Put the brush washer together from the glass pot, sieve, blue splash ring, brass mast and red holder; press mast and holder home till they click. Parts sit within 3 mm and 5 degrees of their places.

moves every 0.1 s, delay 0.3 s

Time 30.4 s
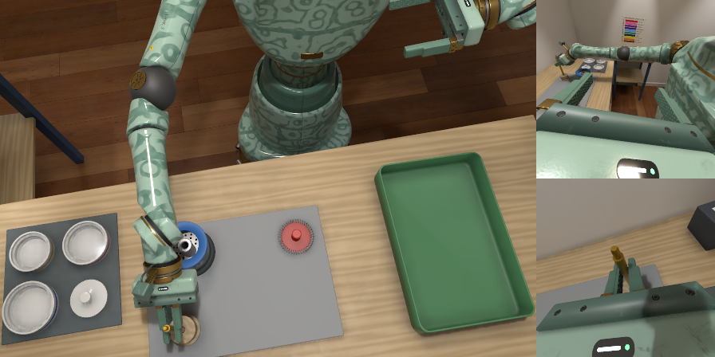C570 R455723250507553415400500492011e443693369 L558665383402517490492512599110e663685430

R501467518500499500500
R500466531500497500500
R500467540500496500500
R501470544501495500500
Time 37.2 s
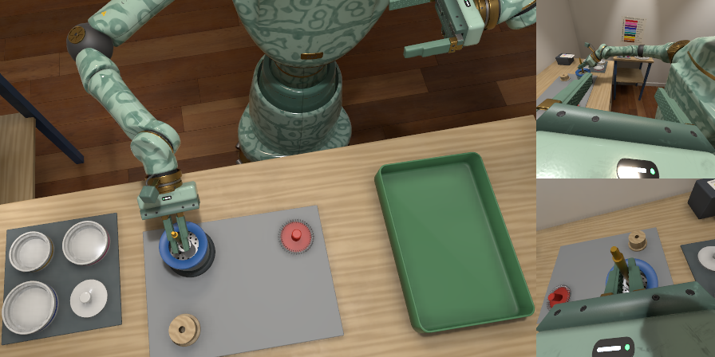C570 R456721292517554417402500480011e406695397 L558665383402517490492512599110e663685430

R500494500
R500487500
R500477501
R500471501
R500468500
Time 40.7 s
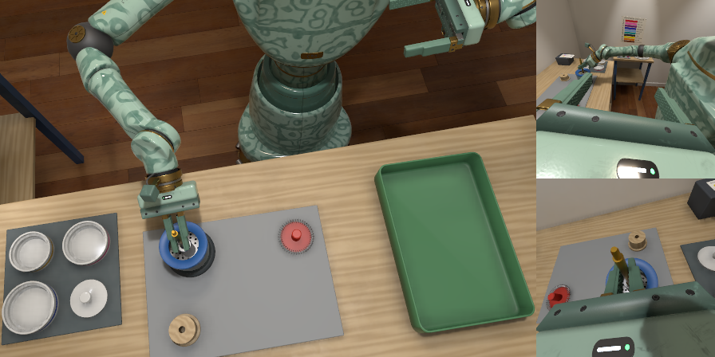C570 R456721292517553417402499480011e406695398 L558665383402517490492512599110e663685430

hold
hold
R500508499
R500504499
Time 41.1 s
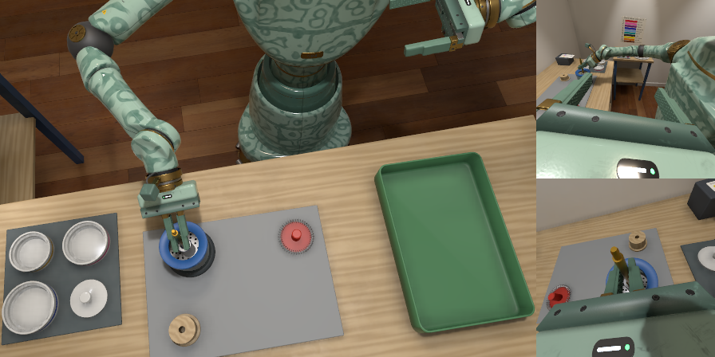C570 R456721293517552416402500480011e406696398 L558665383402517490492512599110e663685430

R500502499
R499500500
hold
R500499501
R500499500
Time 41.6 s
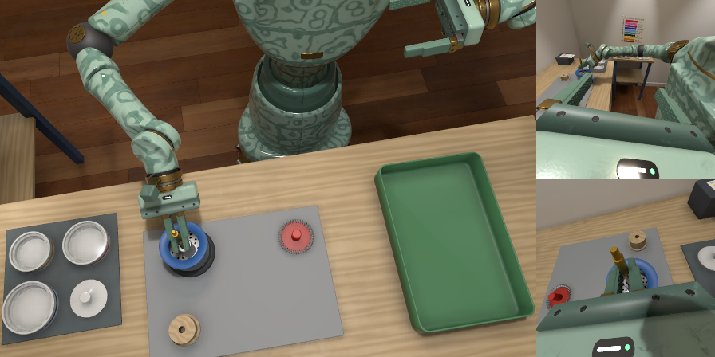C570 R456721292517553417402500480011e406695398 L558665383402517490492512599110e663685430

hold
hold
hold
hold
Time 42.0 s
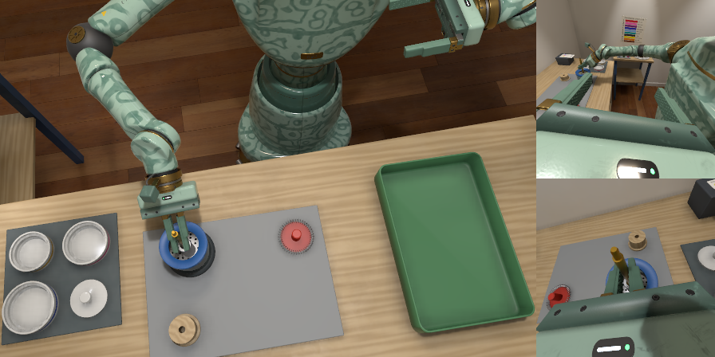C570 R456721292517554417402500480011e406695398 L558665383402517490492512599110e663685430

R500499501
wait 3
R500492500
R500485500
R500482500501500500500
R500484500
R500490500
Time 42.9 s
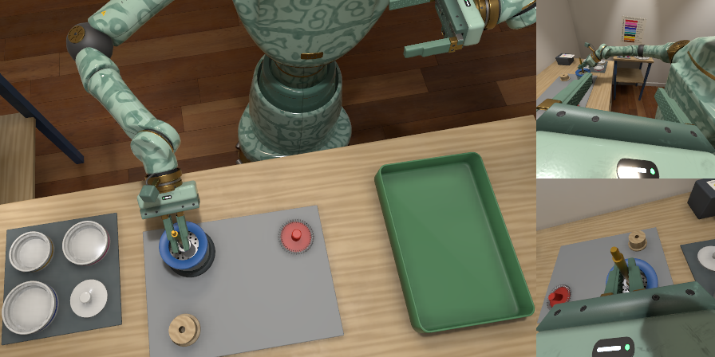C570 R456720292517554417402500480011e406695398 L558665383402517490492512599110e663685430

R500496501
hold
hold
R500505500
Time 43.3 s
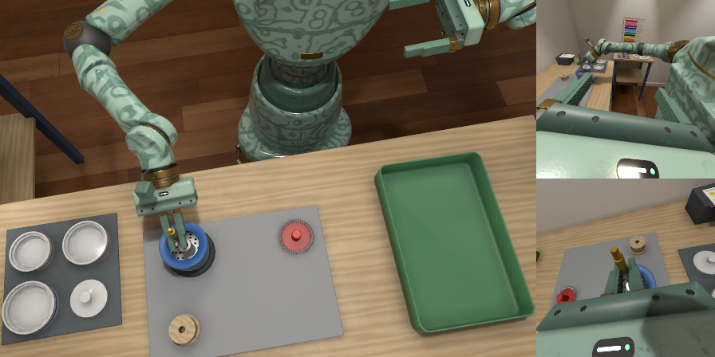C570 R456714292517555418402500480011e406692397 L558665383402517490492512599110e663685430

R500511501
R500515501
R500515501
R500515500
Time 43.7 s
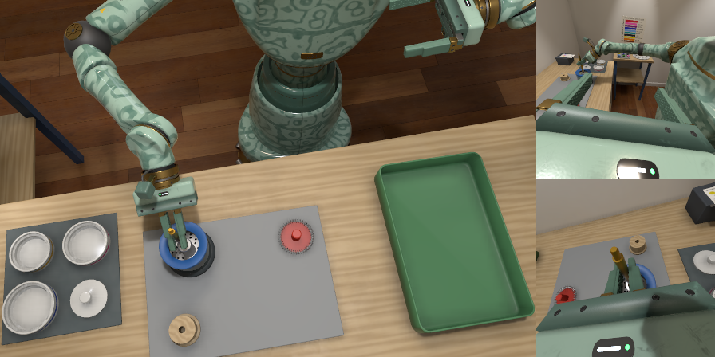C570 R456715292517554418402500480011e406693397 L558665383402517490492512599110e663685430

R500513500
R500510499501500501500
R500512500
R500514499
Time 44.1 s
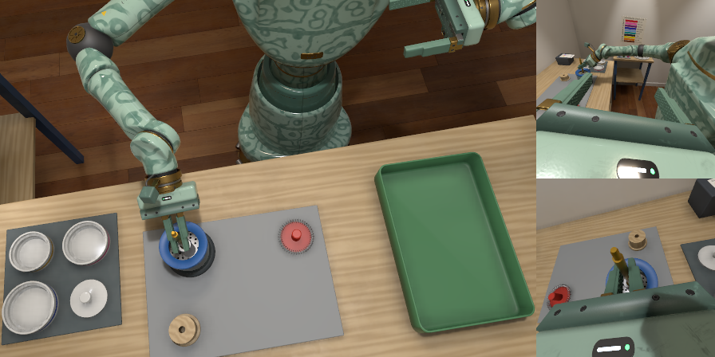C570 R456721292517554418402500480011e406695397 L558665383402517490492512599110e663685430

R499515499503500500500
hold
R499515500
hold
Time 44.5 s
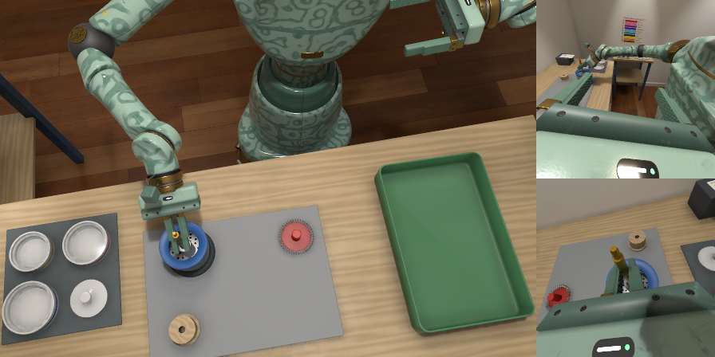C570 R457721292517554417402499480011e407696397 L558665383402517490492512599110e663685430

hold
R500510500502500501500
R500506500
R499503500501500500500
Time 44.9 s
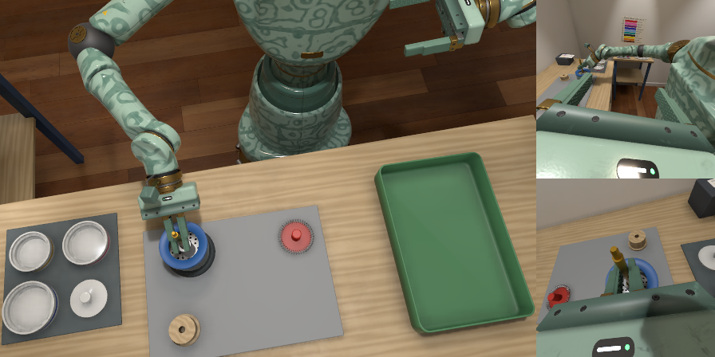C570 R456722292517554417402500480011e407696397 L558665383402517490492512599110e663685430

R499500501
hold
R500499501
hold
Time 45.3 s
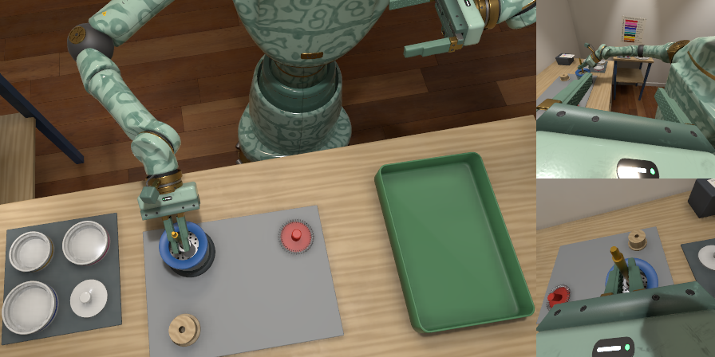C570 R456722292517554418402500480011e406696397 L558665383402517490492512599110e663685430

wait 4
R500499501500500500519
hold
hold
hold
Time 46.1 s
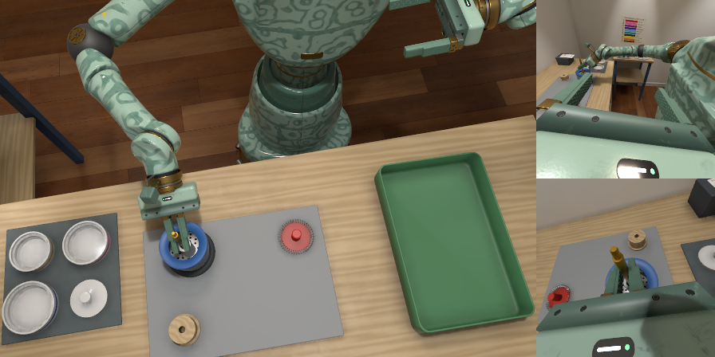C570 R456722292517554418402500480011e406695397 L558665383402517490492512599110e663685430

R499499505
R497498512
R499497523
R505498535500499500500
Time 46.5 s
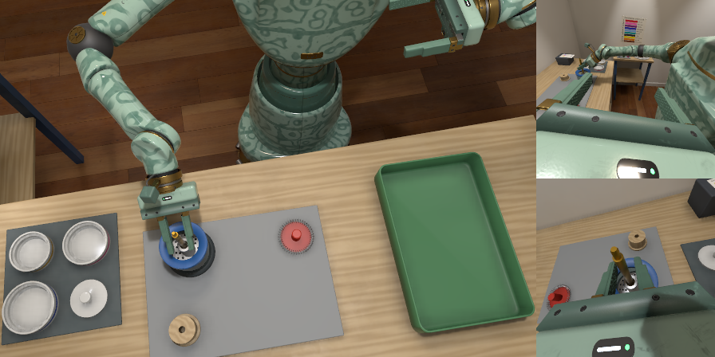C570 R456721292517554418402500480030e406695397 L558665383402517490492512599110e663685430

R518501538501496500500
R533505533502492501500
R546510524502489501507
R552512514502487501500
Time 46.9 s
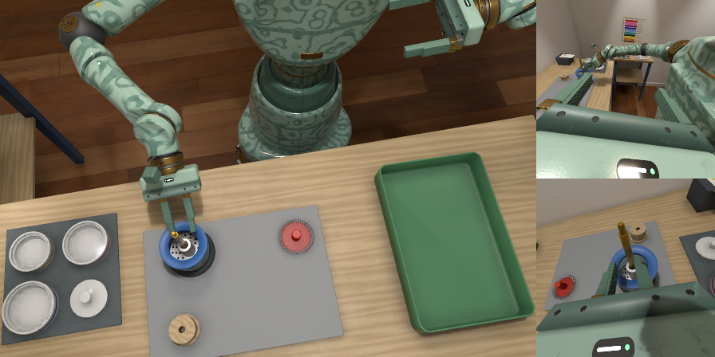C570 R458721303517554418402500479030e402693403 L558665383402517490492512599110e663685430

R554513508502487500505e519513478
R554512504502488500500
R554513503502488501500
R554514502502487501500
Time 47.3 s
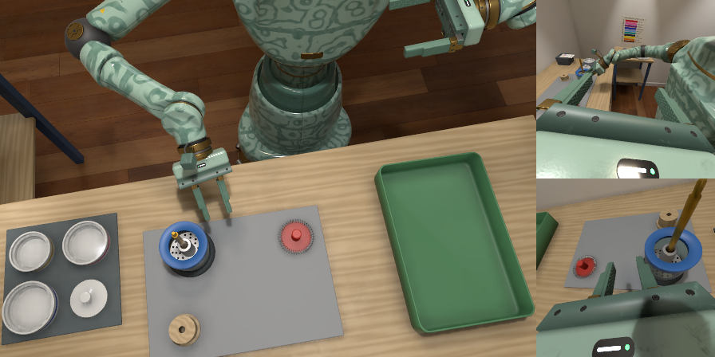C570 R477725311529557423407499464042e404696401 L558665383402517490492512599110e663685430

R551516501501488500500
R546517499501490500500
R535518497501493500500
R524517495
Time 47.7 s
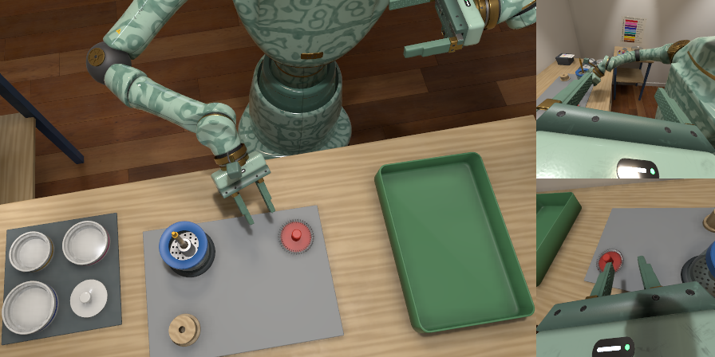C570 R500731312542559431415499448042e415702391 L558665383402517490492512599110e663685430

R513513496500499500500
R505507498
R502502499
hold
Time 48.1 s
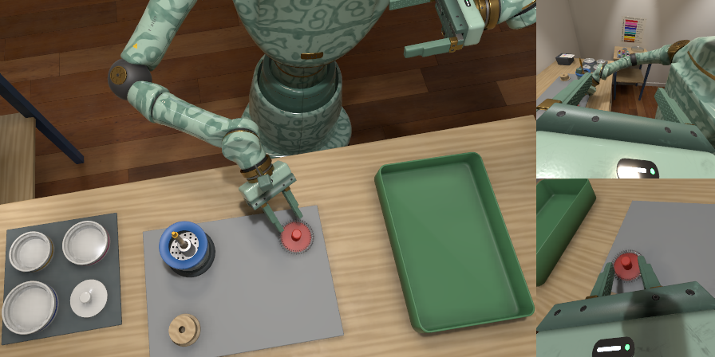C570 R513738310547560435419500441042e425707384 L558665383402517490492512599110e663685430

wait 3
R499500501
hold
R499500500
hold
hold
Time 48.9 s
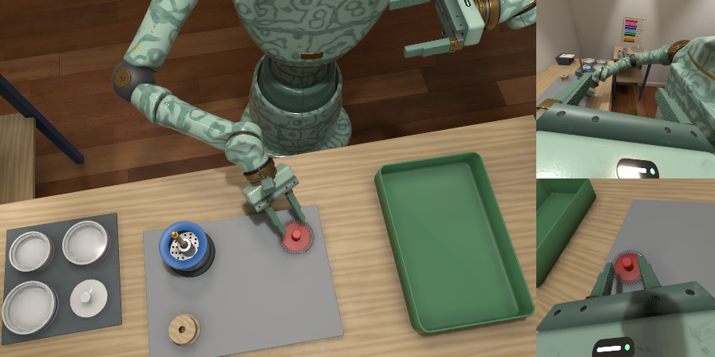C570 R514740309547560435419500441042e427708384 L558665383402517490492512599110e663685430

hold
R502506497
R505513494
R507518491
R508518491
R506516492
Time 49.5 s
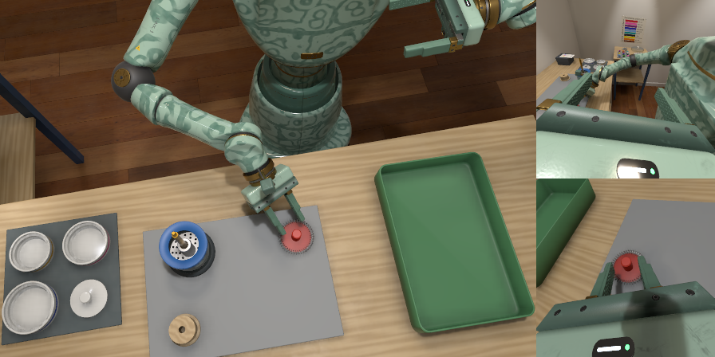C570 R514740308547560435419500441042e427709384 L558665383402517490492512599110e663685430

R505511495
R502506497
hold
hold
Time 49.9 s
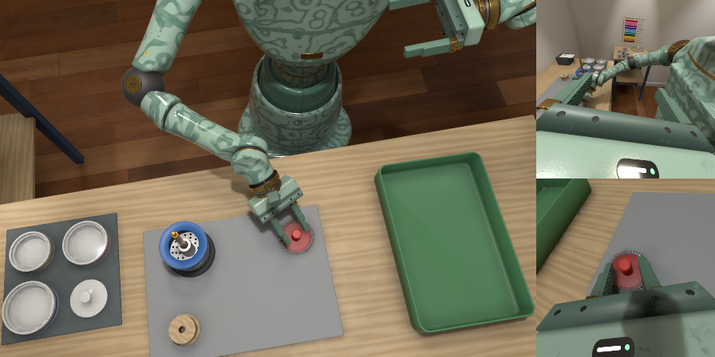C570 R517748304547560435419500441042e432712382 L558665383402517490492512599110e663685430

R500499501500500500460
R500499501500500500460
R500499500500500500470
hold
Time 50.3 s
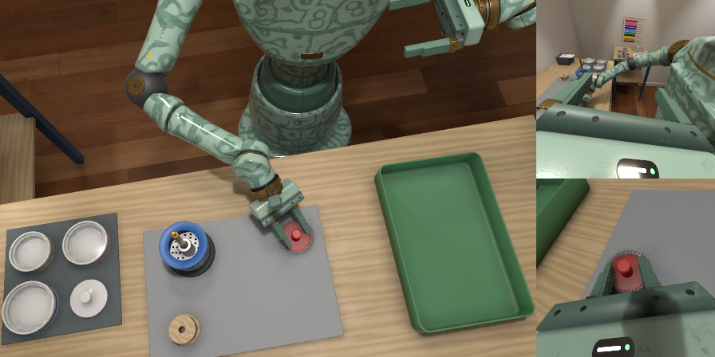C570 R518750304547560435419500441042e433713382 L558665383402517490492512599110e663685430

hold
R500500501
hold
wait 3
R497490500
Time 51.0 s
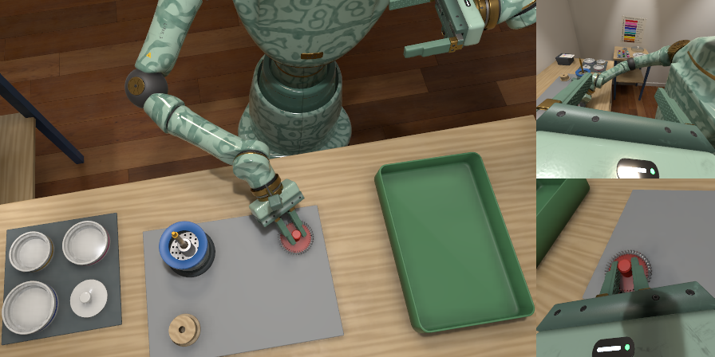C570 R518750304547560435419499441020e433713382 L558665383402517490492512599110e663685430

R493478499
R485464498
R478456496500501500500
R475450495500502500500
R474449495500503500500
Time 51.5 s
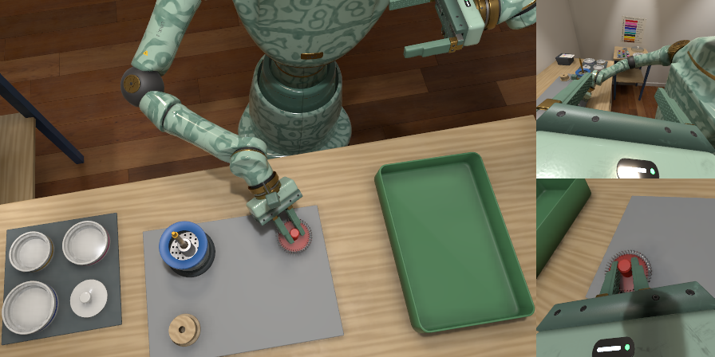C570 R516744303547560435419500441020e431710382 L558665383402517490492512599110e663685430

R474449495500503500500e484475502
R474449496500503500500
R473449495500504500500
R471450495500504500500
